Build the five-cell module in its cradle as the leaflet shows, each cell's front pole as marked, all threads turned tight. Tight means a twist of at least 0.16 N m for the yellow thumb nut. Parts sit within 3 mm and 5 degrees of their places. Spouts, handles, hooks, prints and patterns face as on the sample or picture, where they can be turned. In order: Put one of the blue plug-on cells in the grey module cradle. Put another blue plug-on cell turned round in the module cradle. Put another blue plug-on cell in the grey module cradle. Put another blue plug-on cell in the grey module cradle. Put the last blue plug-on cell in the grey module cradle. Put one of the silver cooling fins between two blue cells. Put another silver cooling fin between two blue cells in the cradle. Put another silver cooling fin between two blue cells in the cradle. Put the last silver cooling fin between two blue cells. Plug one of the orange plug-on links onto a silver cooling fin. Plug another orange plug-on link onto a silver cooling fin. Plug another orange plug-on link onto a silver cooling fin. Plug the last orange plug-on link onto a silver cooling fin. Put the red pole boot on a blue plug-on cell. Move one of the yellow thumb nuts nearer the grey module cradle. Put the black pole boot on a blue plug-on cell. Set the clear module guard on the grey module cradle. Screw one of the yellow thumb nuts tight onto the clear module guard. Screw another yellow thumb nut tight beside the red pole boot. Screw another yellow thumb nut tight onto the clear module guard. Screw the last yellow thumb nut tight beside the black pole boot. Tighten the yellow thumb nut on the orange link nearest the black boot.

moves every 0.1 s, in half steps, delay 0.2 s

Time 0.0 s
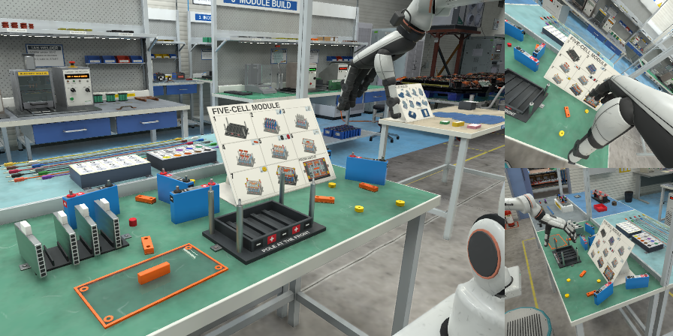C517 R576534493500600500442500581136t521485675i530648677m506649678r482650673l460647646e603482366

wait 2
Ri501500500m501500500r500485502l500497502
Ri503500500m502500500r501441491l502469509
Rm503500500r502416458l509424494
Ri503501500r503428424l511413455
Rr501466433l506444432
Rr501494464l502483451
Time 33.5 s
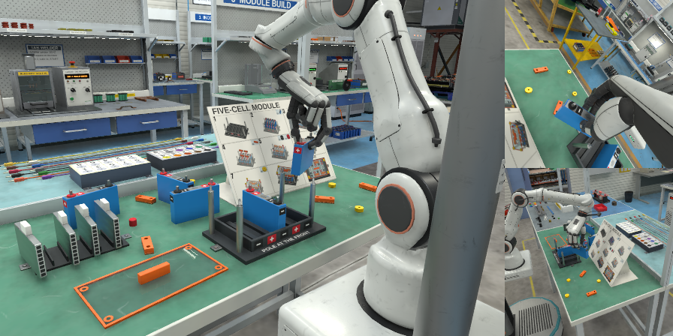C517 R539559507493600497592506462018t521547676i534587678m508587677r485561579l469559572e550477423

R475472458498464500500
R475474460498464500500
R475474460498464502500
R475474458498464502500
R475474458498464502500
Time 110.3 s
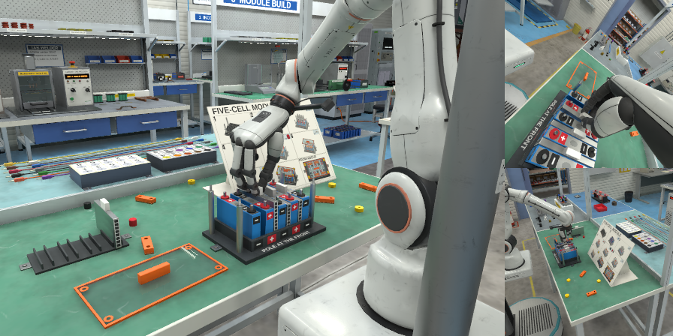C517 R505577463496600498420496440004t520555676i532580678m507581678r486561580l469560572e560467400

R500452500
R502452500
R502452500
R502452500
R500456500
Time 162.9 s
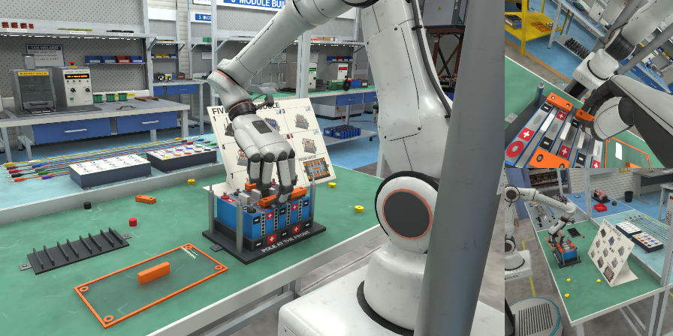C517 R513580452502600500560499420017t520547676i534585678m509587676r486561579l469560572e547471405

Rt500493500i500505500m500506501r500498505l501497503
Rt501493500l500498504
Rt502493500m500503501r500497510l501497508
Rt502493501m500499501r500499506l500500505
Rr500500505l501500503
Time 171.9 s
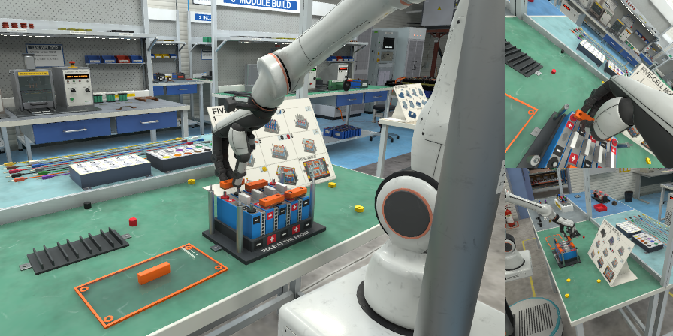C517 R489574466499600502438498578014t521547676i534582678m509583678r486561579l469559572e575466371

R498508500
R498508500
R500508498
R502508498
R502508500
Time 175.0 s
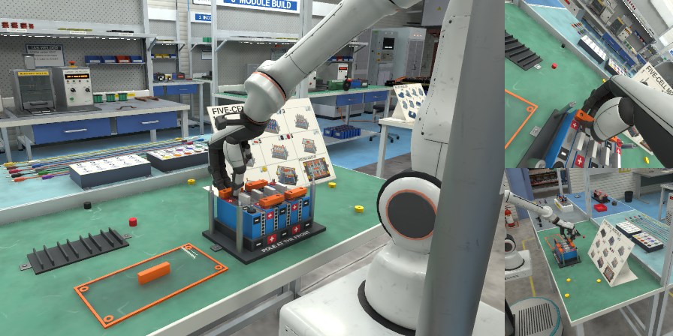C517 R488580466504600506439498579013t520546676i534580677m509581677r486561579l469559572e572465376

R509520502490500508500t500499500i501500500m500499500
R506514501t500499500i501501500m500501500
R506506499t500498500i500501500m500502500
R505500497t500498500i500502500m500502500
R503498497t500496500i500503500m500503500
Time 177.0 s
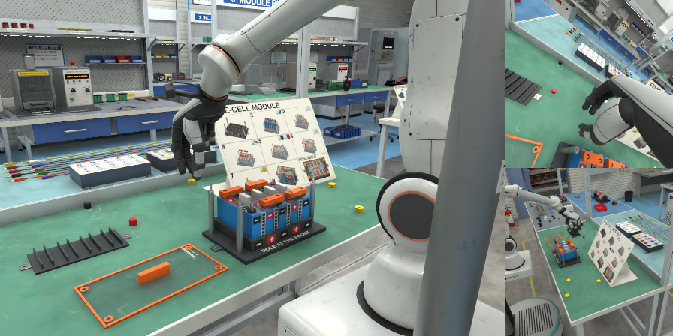C517 R462569470501600500447501585034t522538676i534594678m509594678r486557594l469555585e562465385

R399518514500510502500
R405526513500510502500
R410540511501510504500
R426558510503508503500
R454572506502504502500
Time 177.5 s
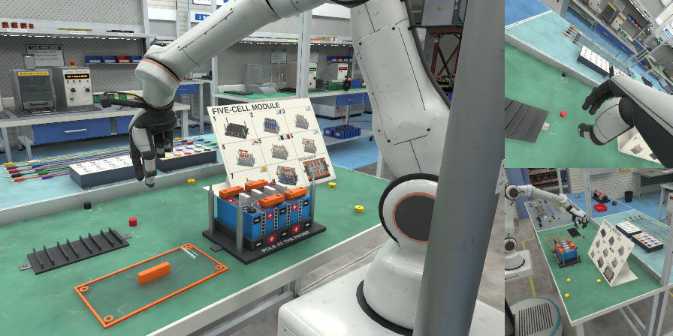C517 R434576473501600499457502590034t522538676i534594678m509594678r486557594l470555585e538471397

R478572503
R494552501
R502530500
hold
hold
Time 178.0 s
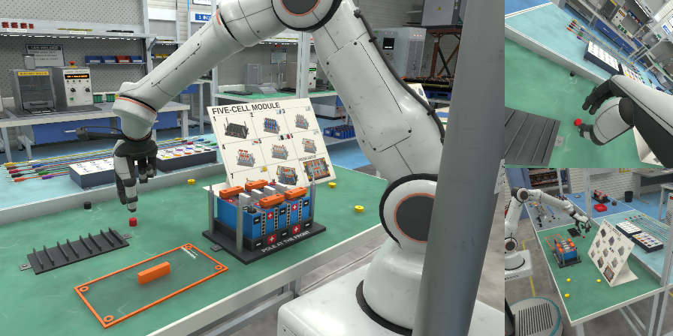C517 R424592474501600499459501591034t522538676i534594678m509594678r486557594l470555585e523479403

hold
hold
R504512499
R504526499
R504534499
R504532499
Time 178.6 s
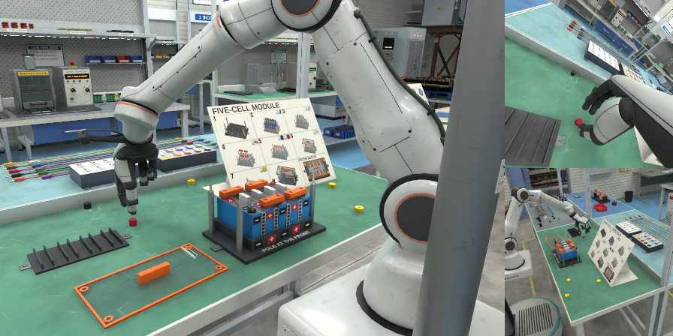C517 R424595474500600499459501591034t522538676i534594678m509594678r486557594l470555585e522480404

R504526499
R504518499t500502500i500498500m500497500
R504512499t500504500i500496500m500495500
R502508500m500495500
Rt499503500i500496500m500495500
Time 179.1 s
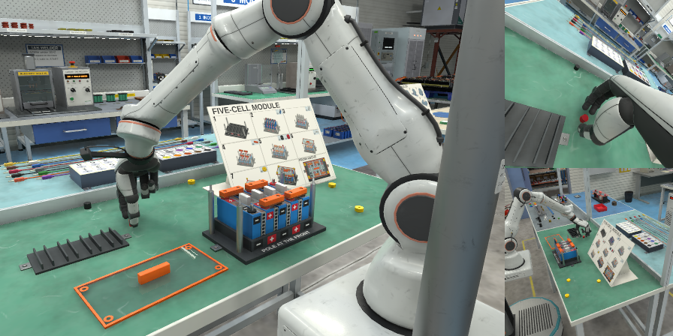C517 R424603474501600499459501591034t522538676i534594678m509594678r486557594l470555585e520482405

R502498500t499503500i500496500m500495500
Rt500503500i500496500m500495500
Rt500503500i500496500m500495500
Rt500503500i500496500m500495500
Rt500504500i500496500m500495500
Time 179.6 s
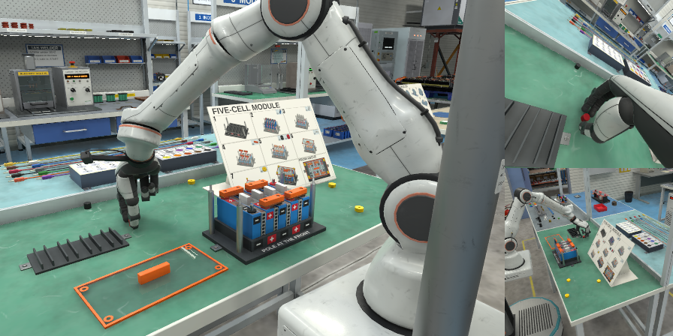C517 R424604474500600500459501591021t521544676i534587678m509585678r486557594l470555585e519482405

Ri500495500m500494500
Rt500499500i500495500m500499499
Ri500495500m500500499
Ri499495500
R504496499t500502500i499500500
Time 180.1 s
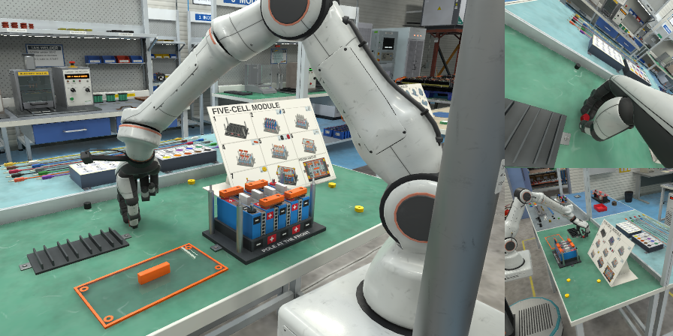C517 R424604474500600500459501591012t522546677i534581678m509579679r486557594l470555585e519482405

R504480499t501511497i499497498m500495498r500500498l501500498
R506458501t502518495i499494497m499493497r500500496l501501496
R521434504t501514496r500500496
R542426507500496500500t501515496i498493498m499493497r500500496l501501496
R568436510500494500500t501517495i498491497m500492496r500500496l501501496
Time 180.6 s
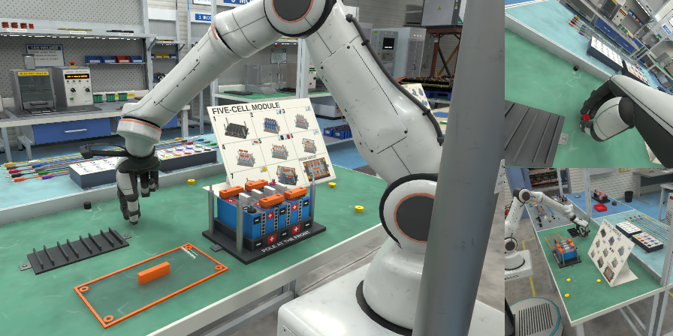C517 R425600474500600500459500591009t522548676i534579678m509579677r486557592l470556583e521481404

R589454513500494500500t502519494i497490496m500491496r500500496
R601466515500492500500t502521493i497488495m500489495r500501496l500501497
R603474514498492500500t502524492i497487495m499488495r500501496l500501497
R603476514498492498500r499501496l500501497
R604476516500492498500m499489495r499501496l500501497
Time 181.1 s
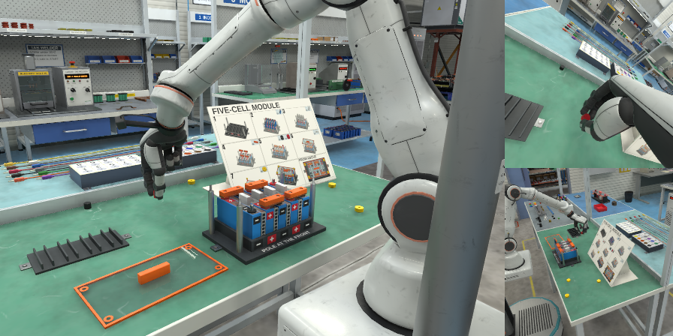C517 R444585477499600501454499589007t522549676i534578677m509578677r486557586l470557577e540471399

R603476514500492498500i497488495l500501497
R603478514500492498500
R601476515500492500500r500502498l500501499
R604476516500492500500
R604476516500492498500
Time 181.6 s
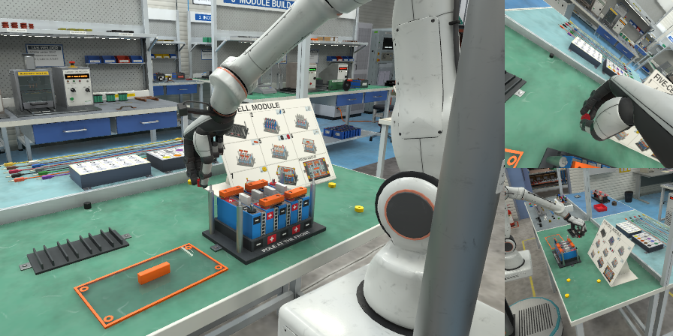C517 R474578482499600500446499584006t522549676i534577677m508577677r486558581l469559573e560465388

R601476515500492498500
R603476514500492498500
R601478515500492498500
R593488514499492496500
R583498513499494496500
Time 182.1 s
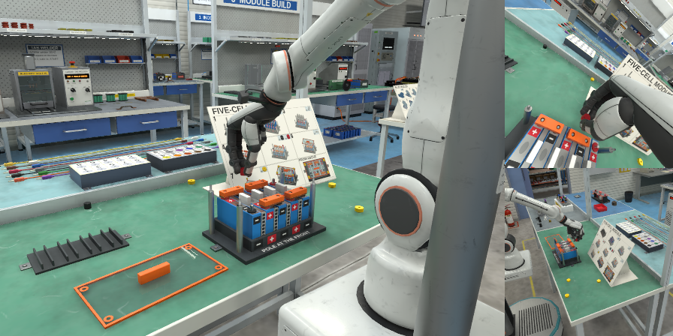C517 R499572486498600501441498581006t521549676i534577677m508577677r486560579l469560572e568465379

R553512507
R521524504498498498500
R504520501
hold
hold
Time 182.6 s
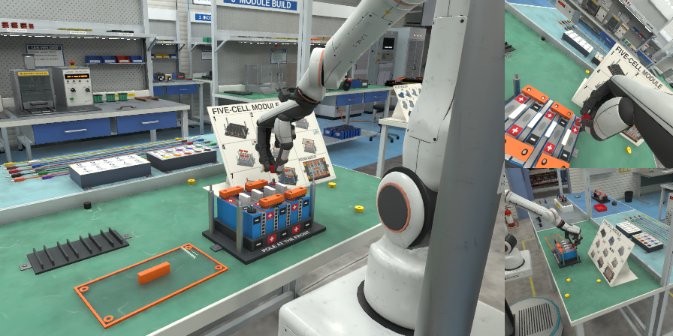C517 R516573489498600501437498578006t521549676i534577677m508577677r486560579l469560572e568465376

hold
hold
R499504496
R501510494
R501512496
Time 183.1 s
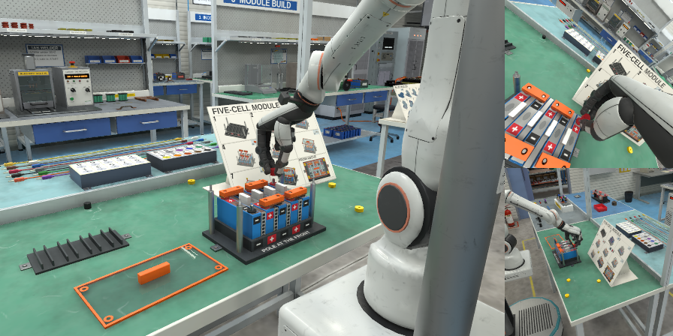C517 R516574489499600500437499578006t521549676i534577677m508577677r486560579l469560572e568465377

R500510498
R500508498
R502508500
R502508500
R502508500
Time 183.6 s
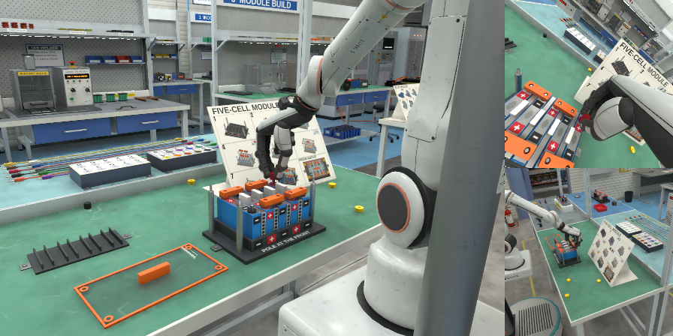C517 R516576488499600500437499578006t521549676i534577677m508577677r486560579l469560572e568465377

R502506498t501524492i497489496r499501500
hold
hold
R500510500
R500516500
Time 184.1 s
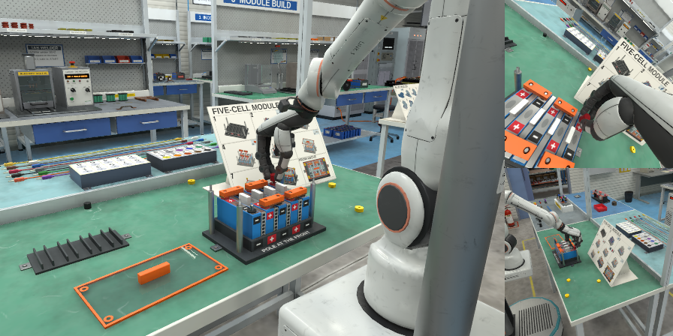C517 R516577488499600500437499578006t521550676i534578678m508577677r485560580l469560572e568465378

R502516498
R502514498
R502514498
R502512498
hold
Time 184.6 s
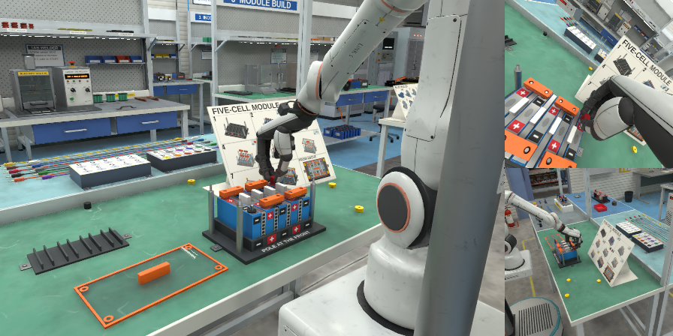C517 R516580488499600500437499578006t521550676i533578678m508577677r485561580l469560572e567465379

R500512500
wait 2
R502510498t501518494i498492497m500492496
R502506498t500506498i499497499m500497499
R502504498t500499500i500501500m500501500
R500502498t500499500i500501500
R502500498t500498500i500502500m500502500
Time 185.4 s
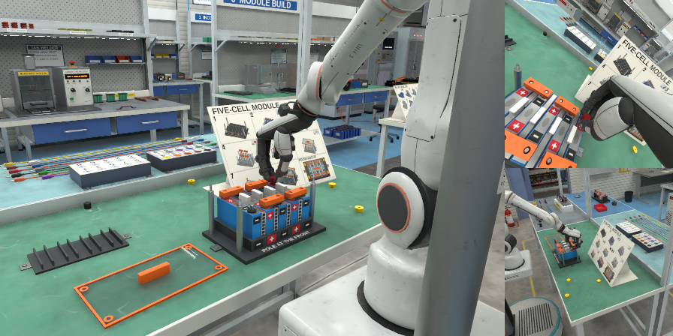C517 R516580488499600500437499578008t521549676i533578678m509578677r485561580l469560572e567465379

Rt500498500i500502500m500502500
R500498500t500495500i500507500m500508500r500499502l500499502
Rt500494500i500512500m500512500r500498506l500500504
Rt500497500m500511501r500498505l500498505
Ri500505500m500505501r500498509l501497508
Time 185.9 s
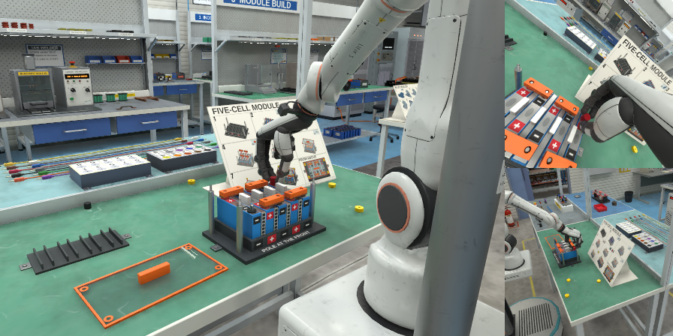C517 R516580488499600500437499578022t521543676i534586678m508586677r485559582l468559574e567465379

R502496500
R502482500i500499500r500499506l501499503
R500466500r500500503l501500502
R500462498r500500503l501500502
R500470498
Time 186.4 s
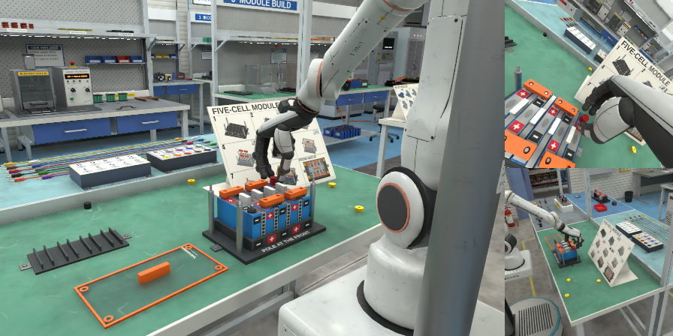C517 R516577488499600500437499578028t521542676i534591678m508591678r486557591l469556582e568465378

R500482500l501499502
R502494500
hold
hold
R500500500
hold
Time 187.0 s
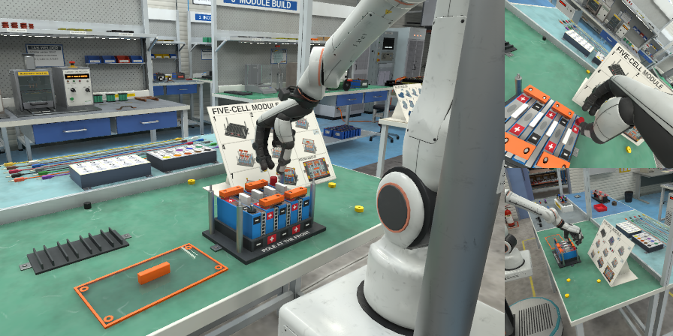C517 R516572488499600500437499578027t521542676i534591678m508591678r486557594l470555585e569465375

R500500500
R498500500
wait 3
Rt500498501i500503501m500499499
Rt500486503i499517504m499488491
Rt500466504i495534504m499474467
Rt500452500i494543500m500472445
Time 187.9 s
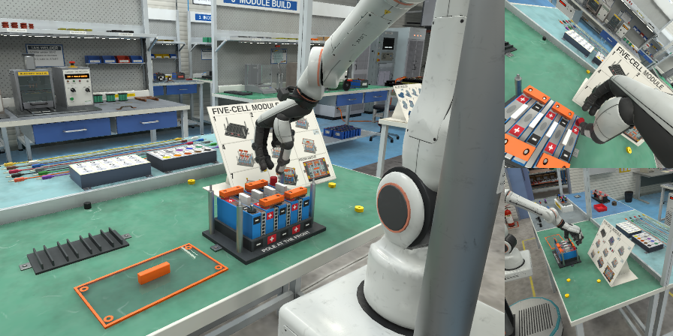C517 R516572488499600500437499578028t521542676i534591678m508591678r486557594l470555585e568465375

Rt501459497i491539495m502485442
Rt501474495i492524494m501495467
Rm500499487
Rm500501494
hold
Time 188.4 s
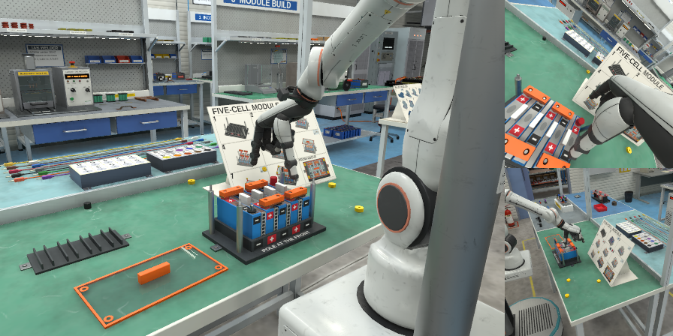C517 R516572488499600500437499578093t521489676i524645678m509561611r486557594l470555585e568465375

hold
hold
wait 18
R498484498500502500500t500508501i500498500
R490470500500506500500t500513501i500492500
R467476501498514502500t500515501i500491500
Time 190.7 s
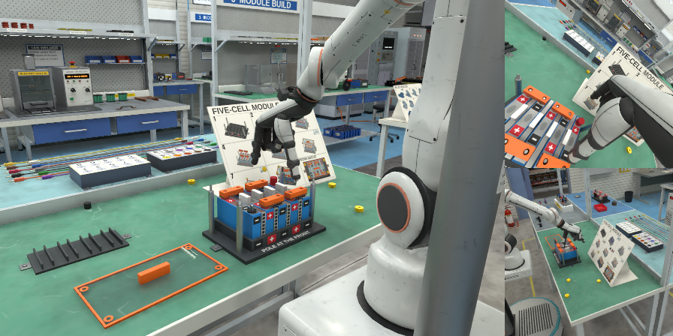C517 R516571488499600500437499578097t522485675i522644678m509562605r486557594l470555585e569465375

R443492500499522504500t500513500i500492499
R434502500499524504500t500513500i500492499
R436504500499522504500t500513500i500489500
R439508501499522504500t500513500i500488500
R439508501499524506500t500511500i500488500
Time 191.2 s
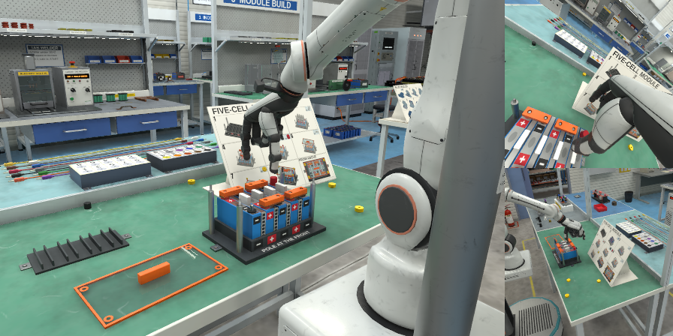C517 R505568488497600499449499586070t522504676i522630678m509562605r486557594l470555585e569465376

R440508499499524506500t500510500i500488500
R441506501501524506500t500510500i500488500
R435510502501528506500t500509500i500488500
R428512506499530506500t500509500i500488500
R429512511502530508500t500509500i500490500
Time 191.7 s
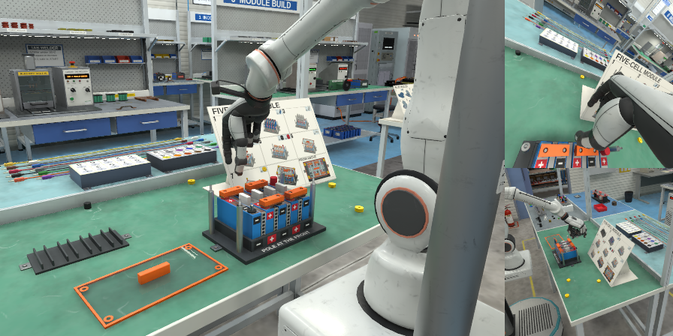C517 R488570488493600499470499595043t522522677i522611678m509562605r486557594l470555585e565465383

R430512517502532508500t499508500i499495500
R435512522502532508500t499503500i499497500
R437512528502532508500t500499500
R444514535501532506500t501504499i501492499m500500499r500500498l500500499
R448514542501532506500t500502500i500499500m500500501r501500500l501500500
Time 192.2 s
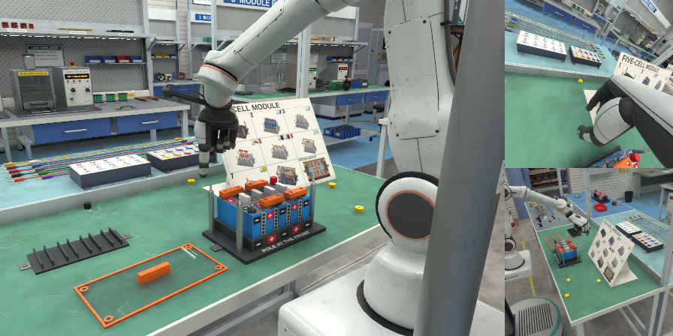C517 R468574492487599502499497600025t521534677i521599678m509562605r486557594l470555585e551467395

R453514547504532507500t500504499i500495499m500499500r500500499l500500499
R456514553504532507500t500500501i499503500m500500501r500500501l500500501
R460516560505532505500
R465516567505532505500
R468516570506530507500
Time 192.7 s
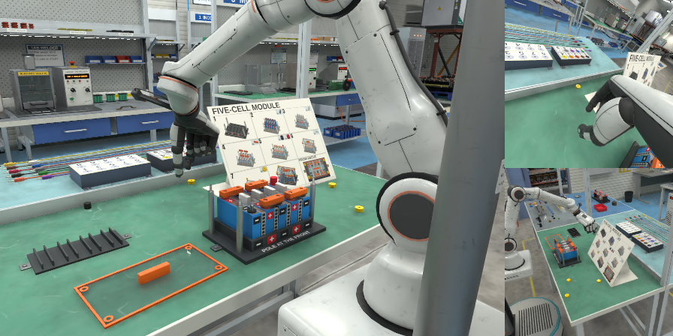C517 R452579506483598509533497594021t521536676i522596678m509562605r486557594l469555584e529478410

R471516574506532507500l501500500
R472516576505532505500
R473516575505530505500
R482518576507528505500
R490520574507526503500
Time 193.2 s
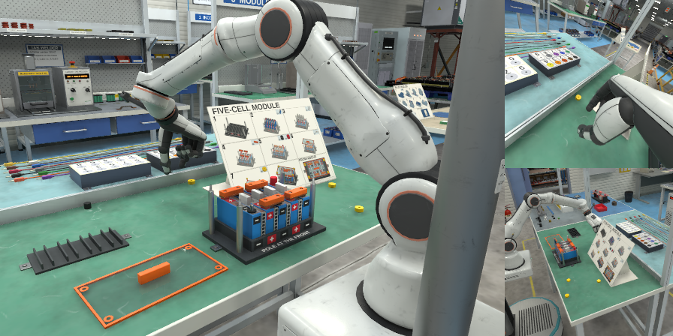C517 R442584527483597517560496580022t521536677i521597678m509562606r486557594l470555585e513498424

R502522567505520503500
R517522558505514503500
R529522549505508503500
R536522543
R532518532502502502500
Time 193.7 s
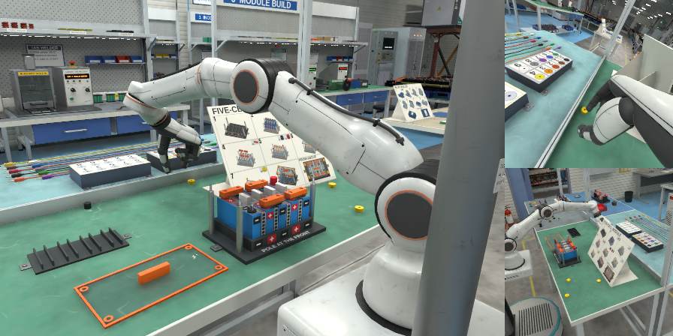C517 R441590544485596523574495567022t522536677i521597678m509562606r486557594l470555585e506516434

R525512519
R516506509
hold
hold
hold
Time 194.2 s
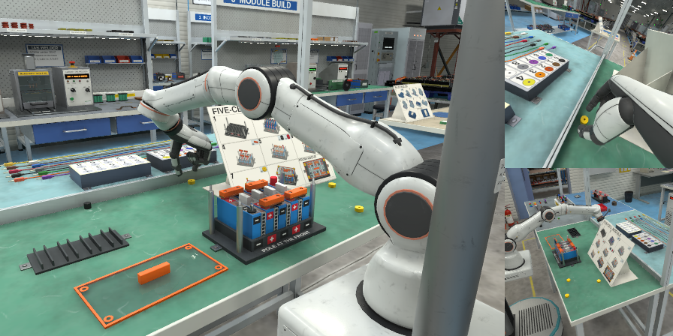C517 R448595551485596525576495565022t522536677i521597678m509562606r486557594l470555585e508518438

hold
R502498500
R504502501
R513510505
R518520508
R514530507
